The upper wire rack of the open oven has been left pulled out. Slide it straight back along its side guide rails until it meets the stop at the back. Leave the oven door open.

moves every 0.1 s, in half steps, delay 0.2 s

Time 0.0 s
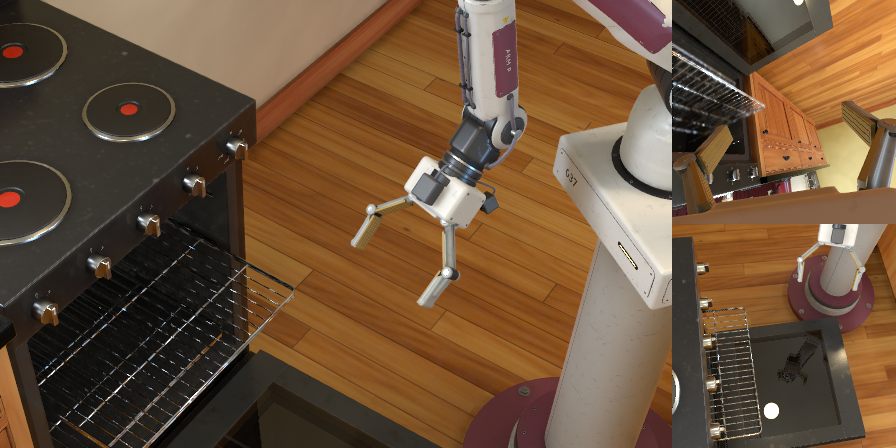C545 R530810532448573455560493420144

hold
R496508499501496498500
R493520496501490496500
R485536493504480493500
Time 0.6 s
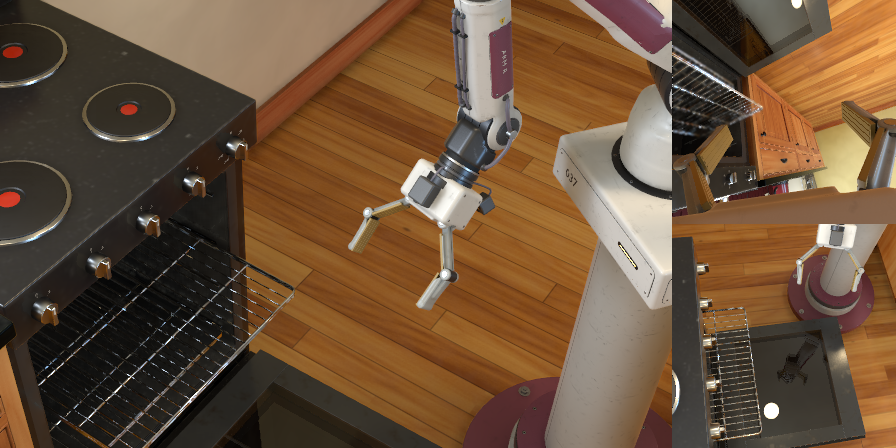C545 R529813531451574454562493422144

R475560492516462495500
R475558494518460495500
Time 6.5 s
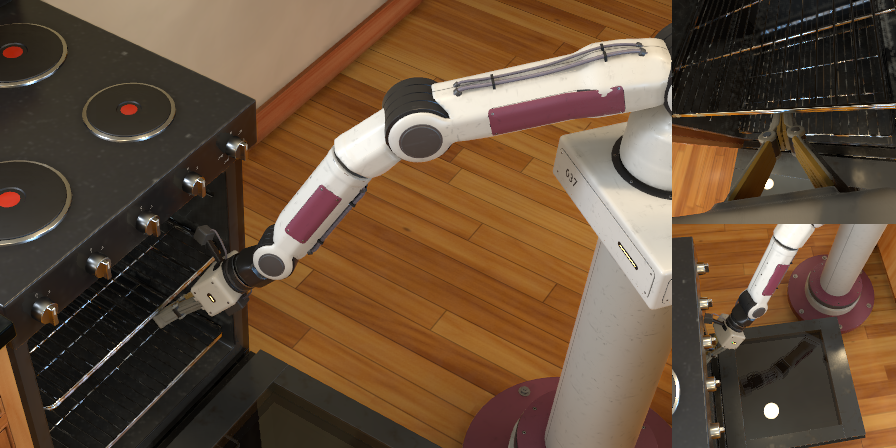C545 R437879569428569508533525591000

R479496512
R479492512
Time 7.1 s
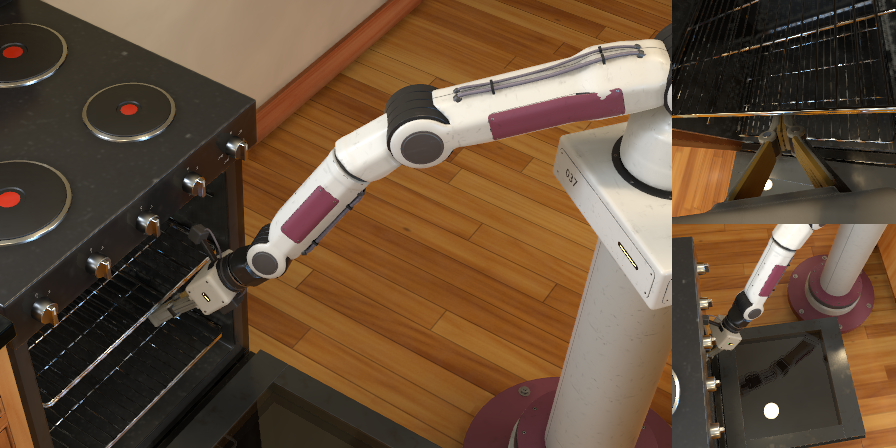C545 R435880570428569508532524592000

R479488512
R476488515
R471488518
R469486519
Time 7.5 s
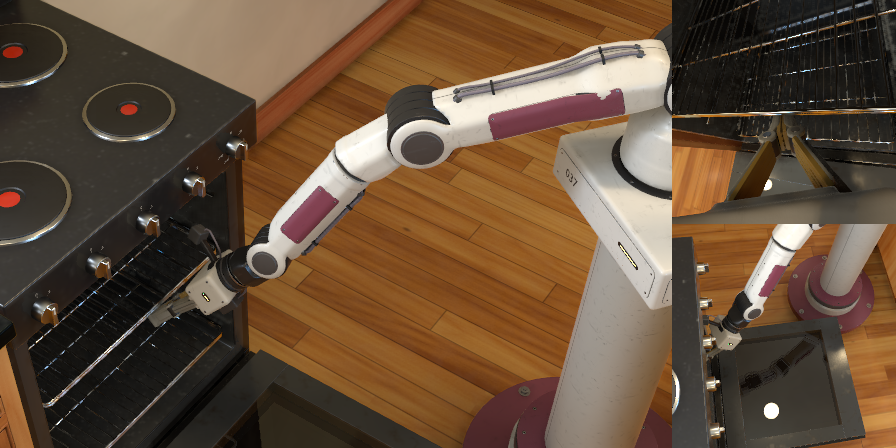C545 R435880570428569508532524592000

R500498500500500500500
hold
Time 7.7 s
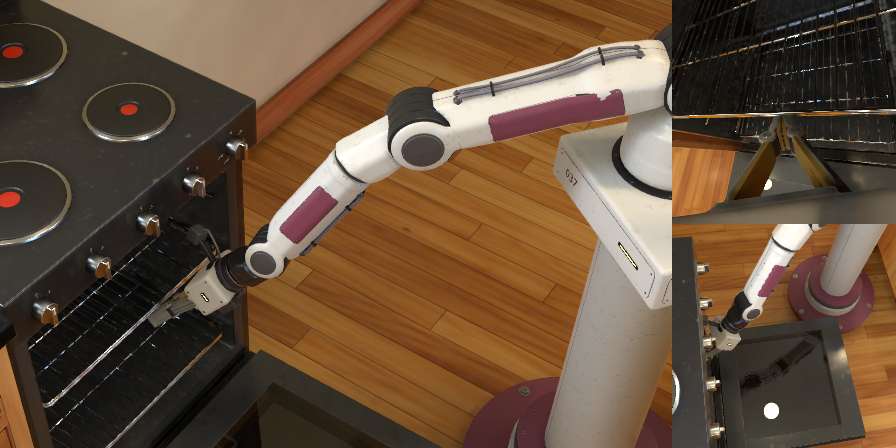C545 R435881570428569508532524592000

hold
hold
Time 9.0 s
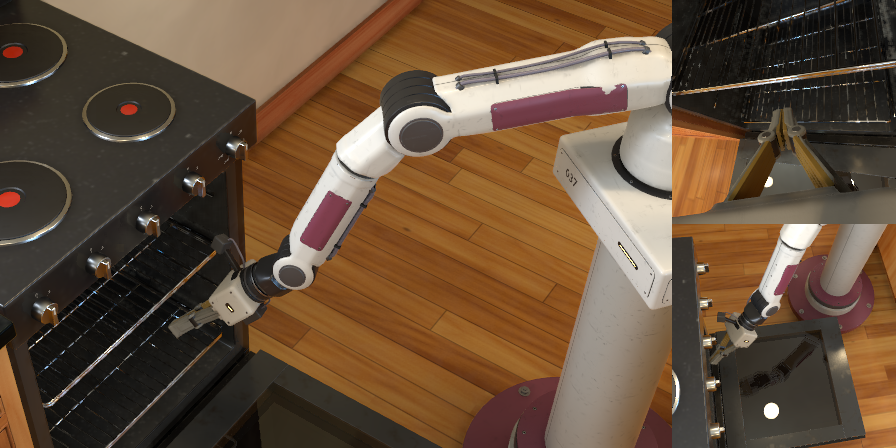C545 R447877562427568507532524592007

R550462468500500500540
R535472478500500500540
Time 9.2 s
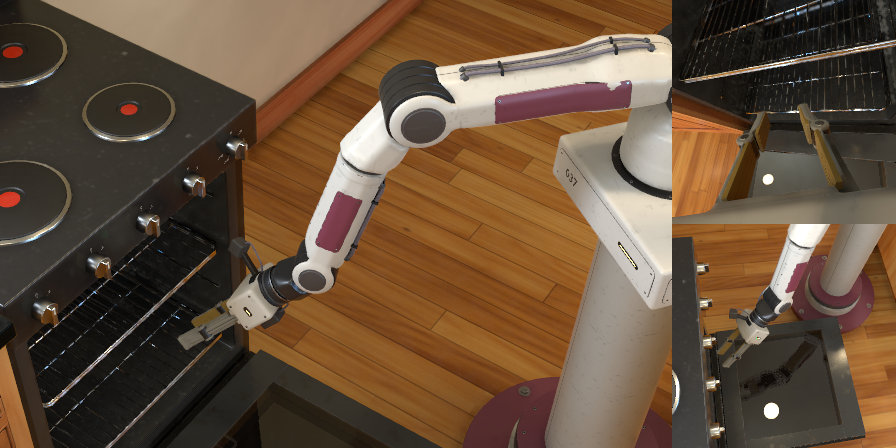C545 R455874557428569507532524592047

R518484489500500500540
R508492496501500498540
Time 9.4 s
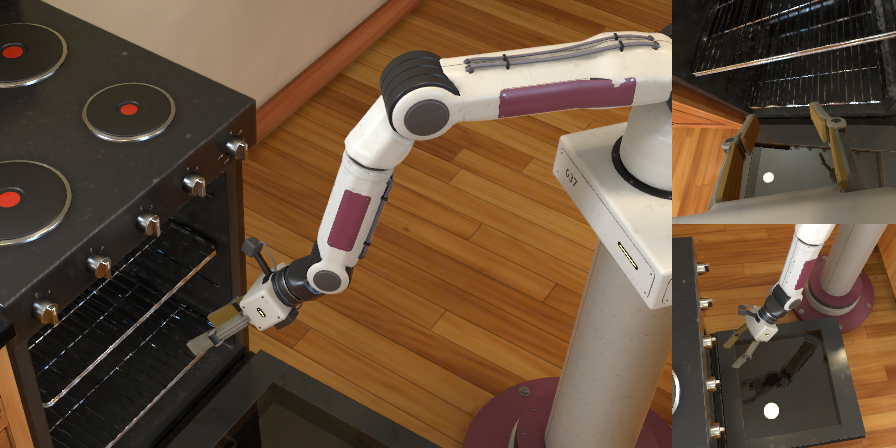C545 R460870554428569507532524592084

R503498499501500498529
hold
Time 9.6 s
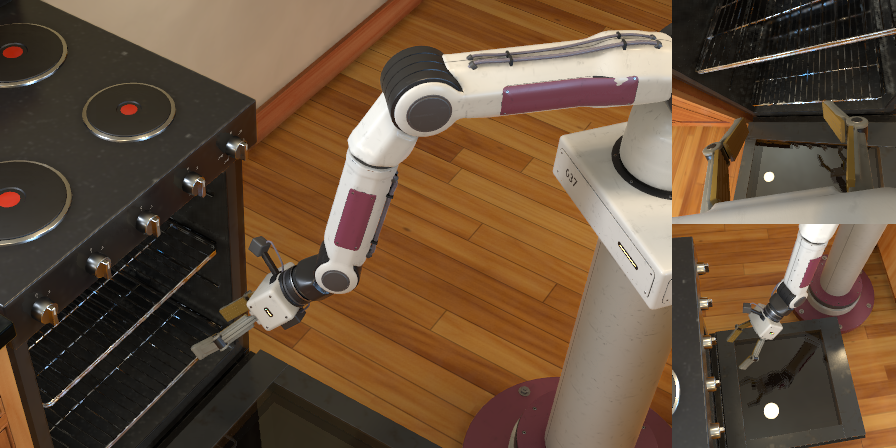C545 R462868552427568507532524592115

hold
hold
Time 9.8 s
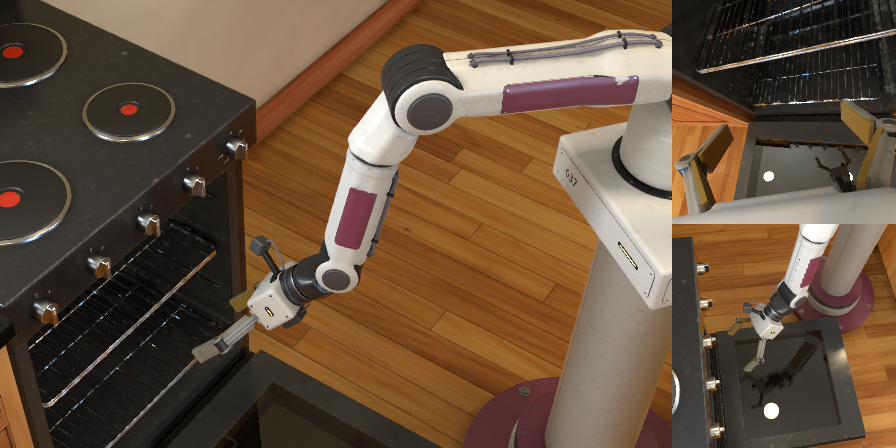C545 R462867552428569507532524592144

hold
hold
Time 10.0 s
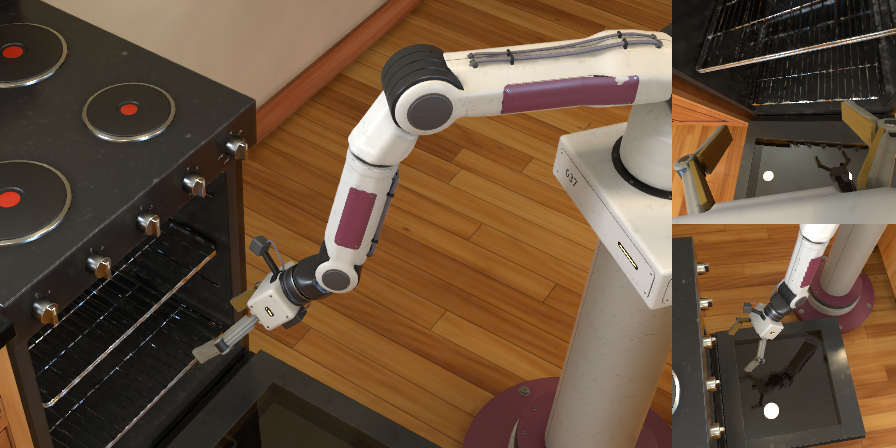C545 R462868552428569508532524592144

hold
hold
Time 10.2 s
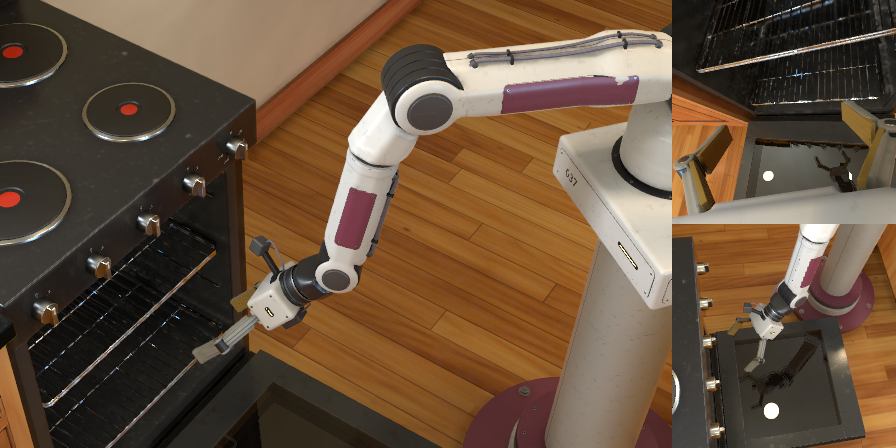C545 R462868552428569508532524592144

hold
hold
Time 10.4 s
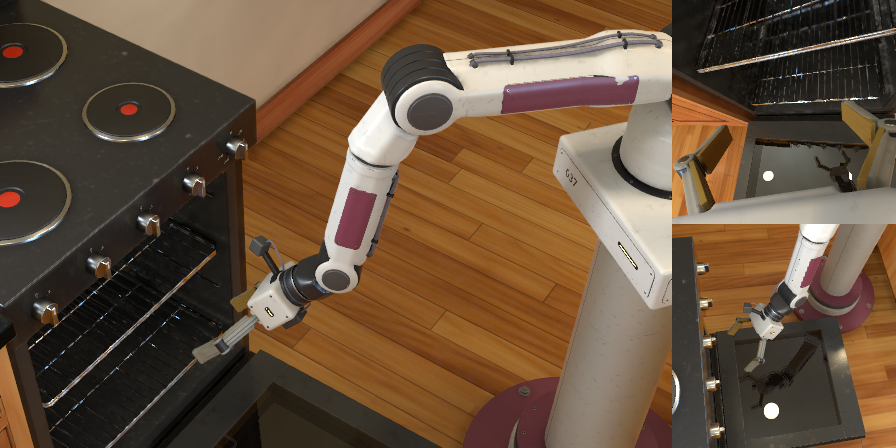C545 R462868552428569508532524592144

hold
hold
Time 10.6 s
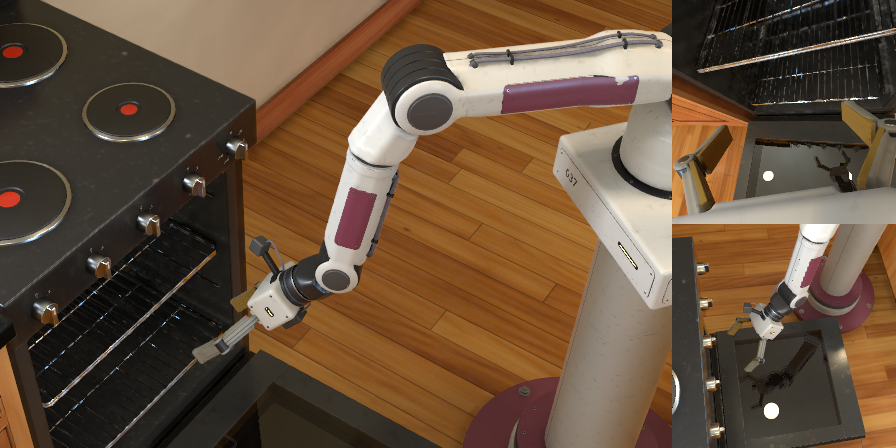C545 R462868552428569508532524592144

done
